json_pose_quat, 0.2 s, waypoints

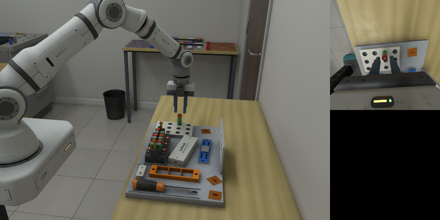R 510 473 909, 0 -1 -100, 100 0 0, 27. Base. Camera 613 -664 1440, -13 90 -42, 99 15 0
{"arm": {"position": [0.510, 0.473, 0.909], "rotation": [0.001, 0.706, 0.708, -0.004], "gripper": 0.027}, "base": [0.000, 0.000, 0.000]}

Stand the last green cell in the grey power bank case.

{"arm": {"position": [0.510, 0.473, 0.905], "rotation": [0.001, 0.706, 0.708, -0.001]}}
